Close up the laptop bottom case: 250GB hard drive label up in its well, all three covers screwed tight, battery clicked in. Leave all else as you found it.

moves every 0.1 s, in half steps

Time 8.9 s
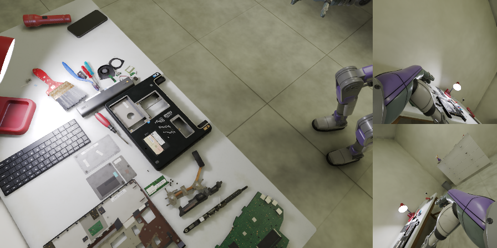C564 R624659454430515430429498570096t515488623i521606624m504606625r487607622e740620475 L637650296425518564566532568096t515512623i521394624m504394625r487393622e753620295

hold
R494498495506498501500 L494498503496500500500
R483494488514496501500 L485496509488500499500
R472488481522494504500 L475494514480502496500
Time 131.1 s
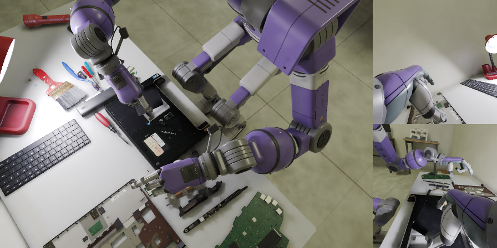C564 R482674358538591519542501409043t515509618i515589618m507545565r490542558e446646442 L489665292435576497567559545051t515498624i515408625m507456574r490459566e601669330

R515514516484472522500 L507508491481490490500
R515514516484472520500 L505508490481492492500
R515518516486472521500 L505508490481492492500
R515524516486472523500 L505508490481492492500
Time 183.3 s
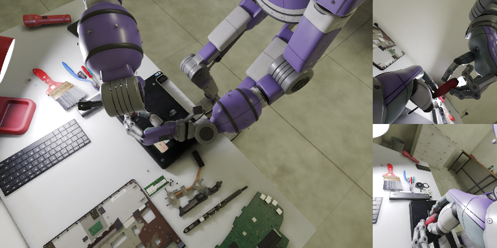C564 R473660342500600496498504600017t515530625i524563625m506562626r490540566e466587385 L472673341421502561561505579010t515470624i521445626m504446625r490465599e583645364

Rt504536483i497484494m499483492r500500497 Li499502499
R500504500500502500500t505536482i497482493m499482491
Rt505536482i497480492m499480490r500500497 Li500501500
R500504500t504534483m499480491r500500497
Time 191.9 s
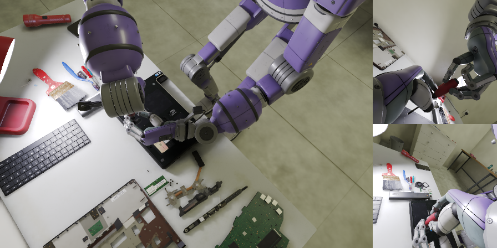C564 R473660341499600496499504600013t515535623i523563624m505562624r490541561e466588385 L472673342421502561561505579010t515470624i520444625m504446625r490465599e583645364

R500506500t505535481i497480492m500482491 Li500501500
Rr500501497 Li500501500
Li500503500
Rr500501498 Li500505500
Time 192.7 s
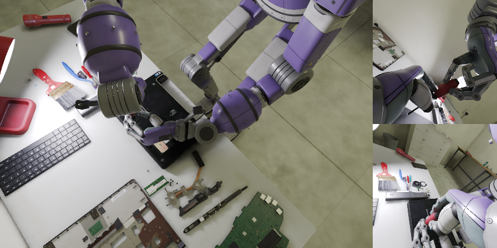C564 R473660341500600496513504599012t516535622i524563624m506562624r490542556e466589385 L472673341421502561561505579009t515470624i521447626m504446625r490465599e583645364

R496506502498618496500e472520535 Li500492501
R498506502498620496500t503533483m499482492 Li501494500
R498508502498622496500 Li501501499
R496508502499626494500e442524595 Li500504499
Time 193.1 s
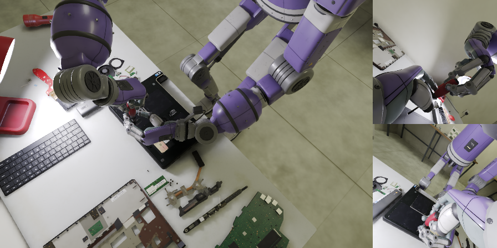C564 R473660341499600496584503554012t515535622i524563624m505562624r490543556e459594396 L472673342421502561561505579011t515470624i521442625m504446625r490465599e583645364

R496506504499624494500e443518609 Li500504500
R498508504498622496500t504532484i497481493m500483492
R500508504498624496500
R499508506499620494500t504531485m501484492e470506614
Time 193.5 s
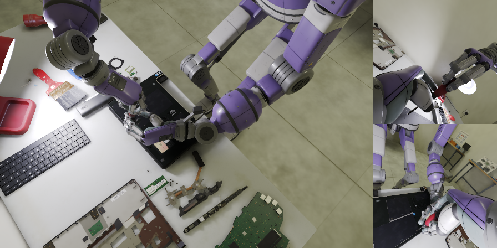C564 R473660342499600497595500468012t515535622i523564624m504561624r490543556e449597419 L472673342421502561561505579010t515470624i521445625m504446625r490465599e583645364

R499508506499610494500t504530485
R499508506498596496500
R504508504498588496500t502530486m499485493e506528561
R508508505498590496500i498482493e530572557
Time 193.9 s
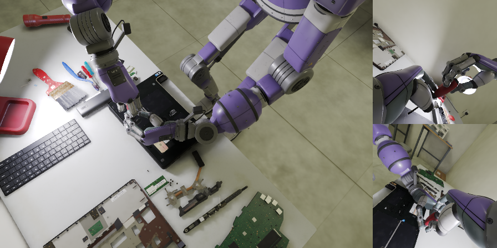C564 R473660342499600496549497413012t517535623i523564625m506561624r490543556e446598435 L472673342421502561561505579010t515470624i521445625m504446625r490465599e583645364

R506508503498594496500e557606548
R500508502500602496500t502529487e577616530
R500508502500614496500e584608502
R500506500500622496500e585590472
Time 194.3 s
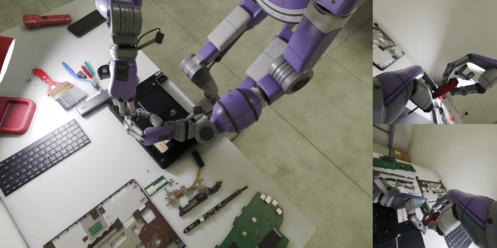C564 R474660343500600496479496402011t514535623i525563624m505561624r490543556e460619441 L472673342421502561561505579010t515470624i521445625m504446625r490465599e583645364

R500506500500628496500
R500506498500624498500t504528487i496483494m500486493
R504506500500624498500e588546408
R504506500502592498500e554518427 Li500501500
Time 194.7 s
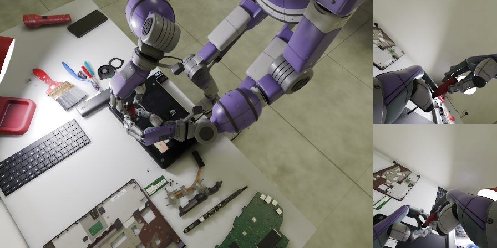C564 R474660342500600495410498456011t514536623i525563625m505561624r490543556e478633427 L472673342421502561561505579010t515470624i521445626m504446625r490465599e583645364

R502506500502548500500 Li500502499
Li500501500
hold
R500500500500500500500
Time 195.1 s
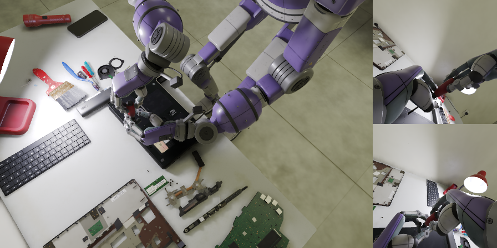C564 R474660342500600495403498475011t514536623i524563625m505561624r490543556e481633422 L472673342421502561561505579010t515470624i521445626m504446625r490465599e583645364

hold
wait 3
R500504500t503516494i498490497m500492496
R500506502502498500500t500501500i500499500m500499500
R500506502t500499500i500501500m500501500 Li500500499
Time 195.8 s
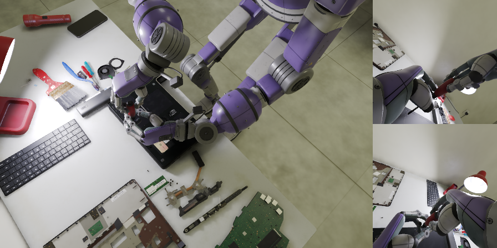C564 R474660342500600496403498475013t515534623i525564625m505561624r490543556e481633422 L472673342421502561561505579009t515470624i521446626m504446625r490465599e583645364

R500506500500498500500t500499500i500502500m500502500
R500504500500498500500t500499500i500502500m500503500
R500500500500490500500t500498500i500502500m500503500
R498498500500452502500t500489500i500508500m500508500r500499503 Li500500501
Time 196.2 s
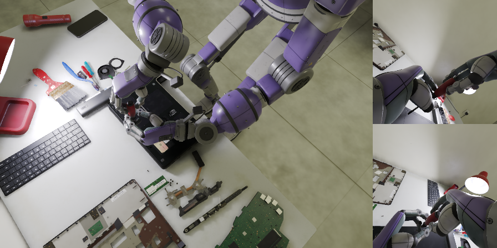C564 R474661342500600496404498471018t514532623i525566625m505564624r490543556e481633423 L472673341421502561561505579009t515470624i521446625m504446625r490465599e583645364

R498496502500410504500t500489501i499508500m501508501r500499505e433470572
R497494506502388504500i499505500r500499505
R497494506502380504500t501496501i499500500r500499506
R500496502500378502500i500499500r500499505e418426560
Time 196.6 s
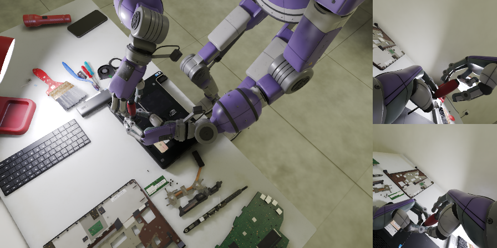C564 R473660343499600497448497415036t514522624i524573625m506572625r490541562e466625437 L472673342421502561561505579009t515470624i521446626m504446625r490465599e583645364

R498496502500378502500
R496496502498386502500
R498496500498400500500
R498498498500402500500e463442466
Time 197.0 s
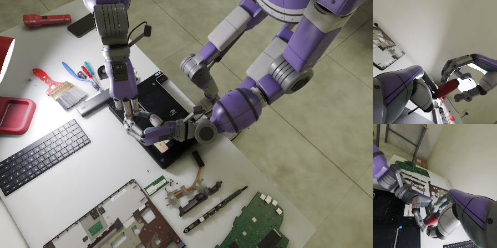C564 R473660343499600497528497404036t515521624i524573625m506572625r490540566e452609440 L472673342421502561561505579009t515470624i521446626m504446625r490465599e583645364

R498498498500404502500
R496498498500402502500
R500500498502394502500
R500498498502384504500
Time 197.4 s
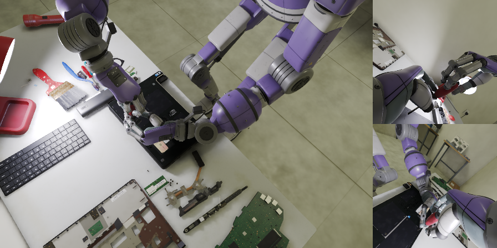C564 R473660343499600496585499447036t515521624i524573625m506572625r490540566e450604427 L472673342421502561561505579009t515470624i521446626m504446625r490465599e583645364

R502498498502380504500
R502498498502376504500e532470381
R502498498502376504500e538460383
R500498498502378504500
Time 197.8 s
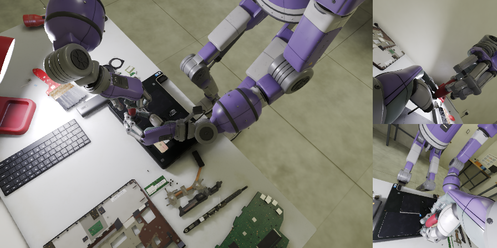C564 R473660343500600495595502532036t515521624i524573625m506572625r490540566e456598404 L472673342421502561561505579009t515470624i521446626m504446625r490465599e583645364

R500498498503380506500
R502498498503380506500e543472430
R502498498501378508500
R500500500501384508500e518462462
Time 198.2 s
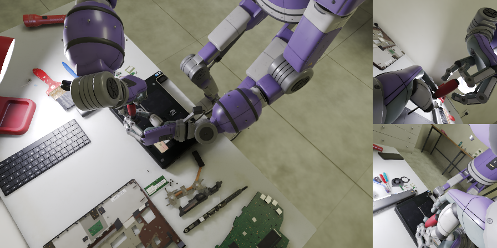C564 R473660342500600495535504593036t515521624i524573625m506572625r490540566e464593389 L472673341421502561561505579009t515470624i521446626m504446625r490465599e583645364

R500500500502420504500
R500498500502458502500
R500500500502484502500
hold
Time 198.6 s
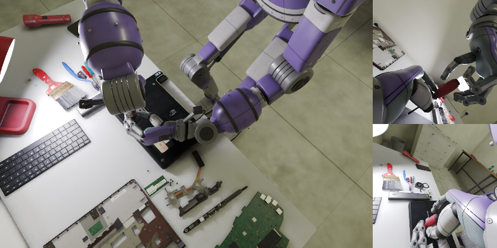C564 R473660343500600496496504600036t515521624i524573625m506572625r490540566e465589386 L472673342421502561561505579009t515470624i521446626m504446625r490465599e583645364

R500500500
hold
Rt500503500i500498500m500497500
R500500498t500508500i500493500m500491500
R501500494500502500500t500512500i500489500m500489500
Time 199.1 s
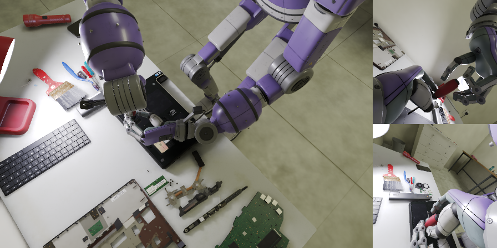C564 R473660342499600496496504600030t515524624i524570625m506569625r490540566e465589386 L472673342421502561561505579009t515470624i521446626m504446625r490465599e583645364

R501500494t500503499i500499500m500498499
R501500494t501517495i499493498m500492497r500500498
R500502498500502500500t503531487i498486495m499485493r500500497
Rt505539480i497479492m499479490
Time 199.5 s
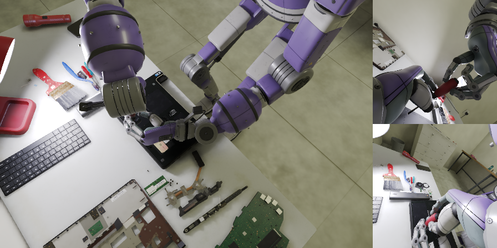C564 R473660341499600497498503600013t516535623i524562624m506564625r490540564e467589385 L472673341421502561561505579009t515470624i521446626m504446625r490465599e583645364

R500502500t504535482i497483494m499478489r500500497
R500504500t502528487i497487495m500481491r500500497
R500504500498502500500t500523491i498490497m500484493
R500506500t499525489i498488496m500484493r500500497
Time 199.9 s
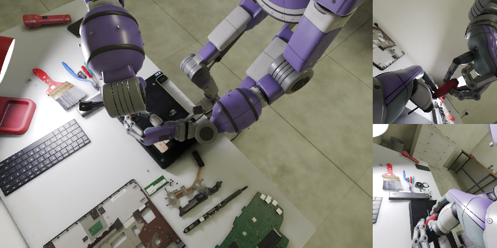C564 R473660341499600496499504600011t518535623i523561624m507563624r490540560e466589385 L472673342421502561561505579009t515470624i521446626m504446625r490465599e583645364

Rt500529486i498487495m499482492
R500508500t500531485i498486495m499481491r500501497
Rt500531484i498485494
Rt500531485i498486495
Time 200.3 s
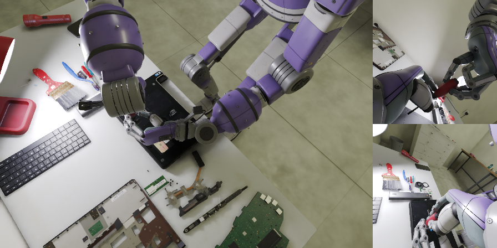C564 R473660341499600496499504600011t518535623i524561624m507563624r490541557e466589385 L472673342421502561561505579009t515470624i521446626m504446625r490465599e583645364

Rt499530485r500501499
Rt499529486i497487495
hold
Rt499528487i497489496m498482492r499501499
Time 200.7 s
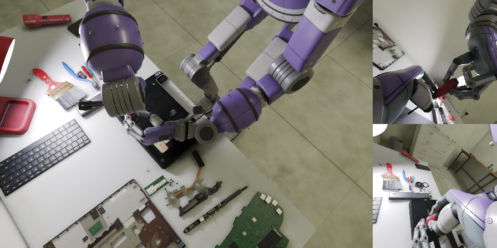C564 R473660341499600496499504600011t518535623i524560624m508563624r490542556e466589385 L472673342421502561561505579009t515470624i521446626m504446625r490465599e583645364

R500508500500516498500t498527487i498489496m498483492
R500508500500560496500t498527488e497510506
R498508502500602496500e486516521
R498508504498618496500e470522541
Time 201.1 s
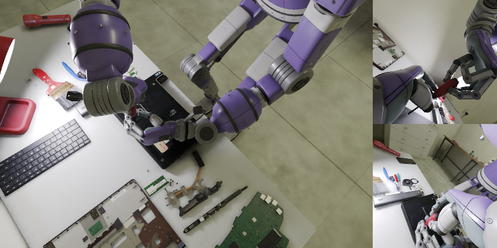C564 R473660341499600496527504596011t517535623i524560624m507563625r489543555e465590387 L472673342421502561561505579009t515470624i521446626m504446625r490465599e583645364

R497508506499622494500e458526562
R498508504499624494500e450528581
R498508504499624494500e446528599
R500508504499626494500e446528613
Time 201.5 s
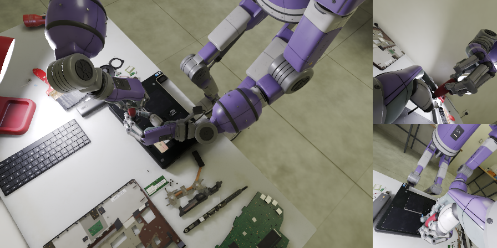C564 R473660342499600496595502530011t517535623i524560624m507563625r489543555e455595403 L472673342421502561561505579009t515470624i521446626m504446625r490465599e583645364

R500510504499624494500e456524618
R500510504499626494500e466518619
R500508504499622494500e475510610
R502510504499608494500e485504587
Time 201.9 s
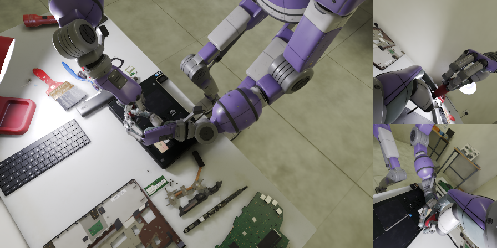C564 R473660342498600496588500453011t517535623i524560624m507563624r489543555e447598426 L472673342421502561561505579009t515470624i521446626m504446625r490465599e583645364

R504510504499596494500e495512568
R506510503499594494500e516544562 Li500501499
R506510501499592494500e545588553
R502510500498598496500e564606539
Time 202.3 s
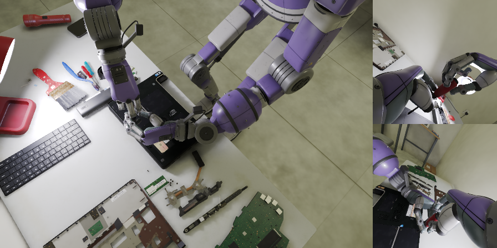C564 R474660342500600496537497407011t517535623i524560624m507563624r489543555e451606439 L472673342421502561561505579009t515470624i521446625m504446625r490465599e583645364

R500510502500610496500e573600517
R500510500500618496500e576588487
R500510498500622498500e583580458
R500508498500626498500e589572435 Li500499501
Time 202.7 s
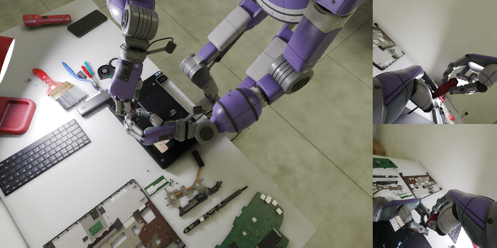C564 R474660342501600496459497409011t517535623i524560624m507563624r489543555e466625437 L472673342421502561561505579009t515470624i521446625m504446625r490465599e583645364

R500508498500624496500e591556419
R500508498500618496500e581536410 Li499500501
R502508500502574500500e546514440 Li500501500
R502508502502528502500t498527488i498490497e514504477
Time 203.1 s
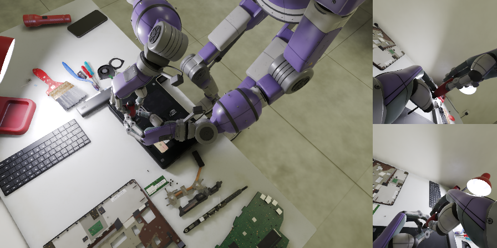C564 R474660341500600495404499473011t516535623i524560624m507563625r489543555e480633422 L472673341421502561561505579010t515470624i521445626m504446625r490465599e583645364

R500508502 Li500501499
hold
Li500500499
Rt499525489i498491497 Li500500499
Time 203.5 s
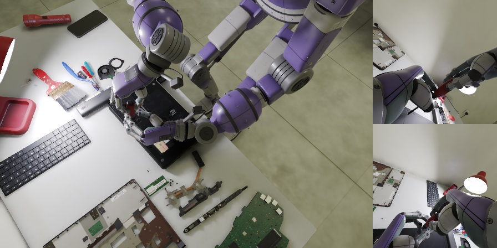C564 R474660341499600495403498475011t515535623i524560624m507563625r489543555e480633421 L472673342421502561561505579009t515470624i521446625m504446625r490465599e583645364

hold
R500500500500500500500i498492497
Rt499524490
Li500500501
hold
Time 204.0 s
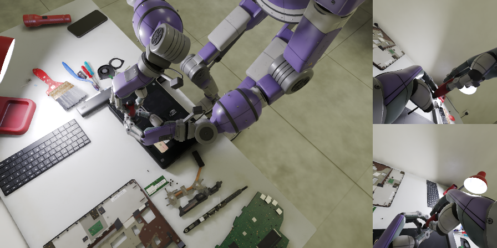C564 R474660341499600495403498475012t515535623i523560624m507563625r489543555e481633421 L472673341421502561561505579010t515470624i521445625m504446625r490465599e583645364

hold
R500506500t499515494i499495498m499489495
R500508502502498498500t500503499i500499499m500498499
R500508502t500499500i500501500m500501500
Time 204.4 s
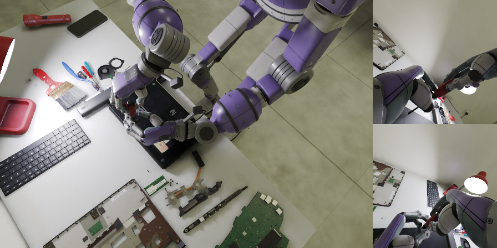C564 R474660341499600496403498475013t515534623i524560624m506564625r489543555e481633421 L472673342421502561561505579010t515470624i521445626m504446625r490465599e583645364

R500508500500498500500t500499500i500502500m500501500
R500506500t500499500i500503500m500502500
R500502500500490500500t500498500i500503500m500502500
R500498502500452502500t500491500i500508501m500507500r500499503
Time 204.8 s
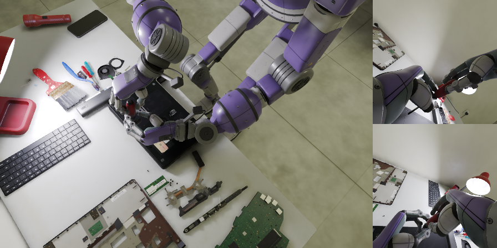C564 R474661342500600496405498468019t515531623i524564624m507567625r489543556e480633422 L472673341421502561561505579009t515470624i521446626m504446625r490465599e583645364

R497494506500410504500t500489501i500508501m500508500r501498506e430470573
R495494508502386504500i500507501m500505500r501498507
R497494506502382504500r500498506
R498494504500376502500r500499504e417422564
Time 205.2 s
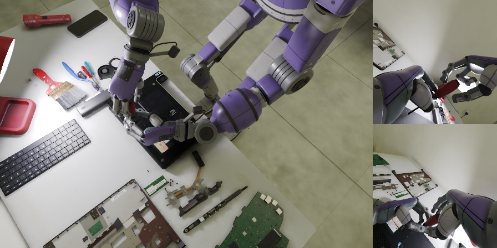C564 R474661343499600497449497414036t515521624i524572625m507573625r490541563e465624437 L472673342421502561561505579010t515470624i521446626m504446625r490465599e583645364

R498496504500380502500i500501500r500500503
R496496502498390502500
R498496500498400500500r500500501
R496496498500406500500e463440468
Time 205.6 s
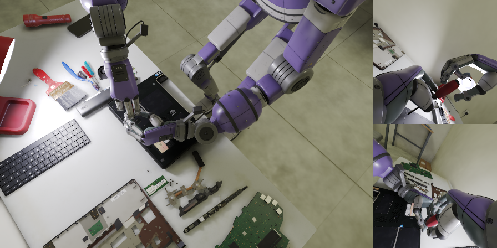C564 R474660343499600497527497404037t515521624i524572625m507573625r490540566e452609440 L472673342421502561561505579010t515470624i521446626m504446625r490465599e583645364

R496498498500406502500
R496498498500402502500
R500498498500394502500
R500496496500384502500
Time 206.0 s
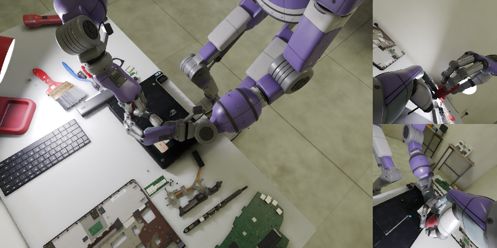C564 R473660343499600496584499445037t515521624i524572625m507573625r490540566e450603428 L472673342421502561561505579010t515470624i521446626m504446625r490465599e583645364

R500498496502378504500
R500498498502380504500
R502498498501378506500e536462383
R502498498501380506500
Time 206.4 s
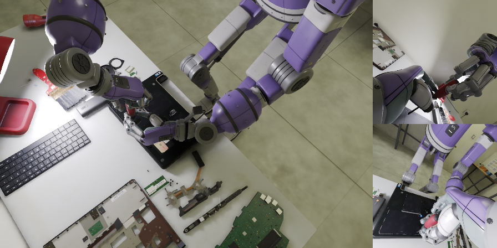C564 R473660343500600495592502540037t515521624i524572625m507573625r490540566e456598405 L472673342421502561561505579010t515470624i521446626m504446625r490465599e583645364

R500498498501380506500
R500498498503378506500e546470424
R500498498503378508500
R500498498501384508500e520464460
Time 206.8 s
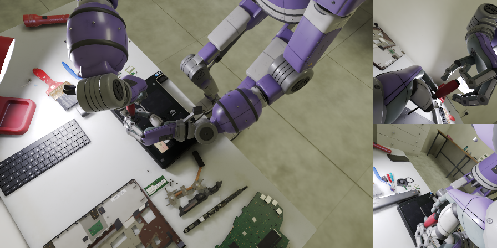C564 R473660343500600496527504596037t515521624i524572625m507573625r490540566e464592389 L472673341421502561561505579010t515470624i521446626m504446625r490465599e583645364

R500498500501416506500
R500498500502454504500
hold
R500500500500496500500
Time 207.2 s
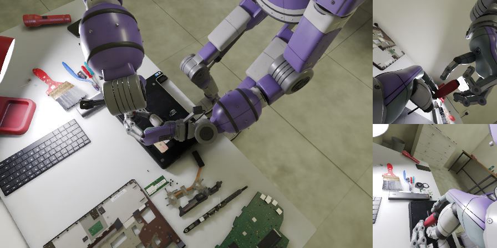C564 R473660342500600496497504600037t515521624i524572625m507573625r490540566e465589386 L472673342421502561561505579010t515470624i521446626m504446625r490465599e583645364

Re500492498
hold
hold
R498500498t500502500i500499500m500498500
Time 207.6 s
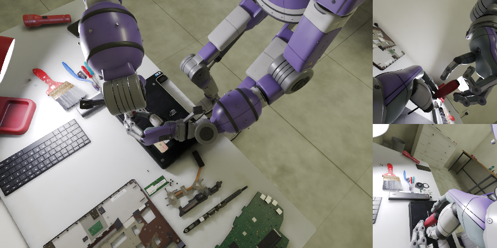C564 R473660343500600496497504600037t515521624i524572625m507573625r490540566e465588386 L472673342421502561561505579010t515470624i521446626m504446625r490465599e583645364

R496500496t500507500i500493500m500493500
R496500496500502500500t500511500i500489500m500489500
Rt500511500i500489500m500488500
R500502498t501504499i500498499m500498499
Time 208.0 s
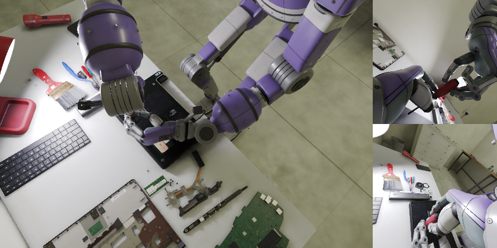C564 R473660342500600496498504600017t515530624i524562625m507563626r490540566e466588385 L472673341421502561561505579010t515470624i521445626m504446625r490465599e583645364

Rt502517494i499493497m499493496r500500498
R500504500500502500500t504532485i498486494m499486492r500500497
Rt505538480i497481492m499480490r500500497
R500502500t503529487i497485495m499484493r500500497
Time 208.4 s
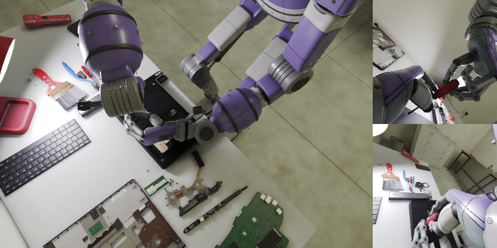C564 R473660342500600496499504600012t516535623i524561624m507563624r490540563e466588385 L472673342421502561561505579010t515470624i521446626m504446625r490465599e583645364

R500504500t502524490i497488496m499486494r500500497
R500504500500502500500r500500497
R500506500t503528487i498486495m499484493r500501497
Rt504532485i498484494m499482492r500501497
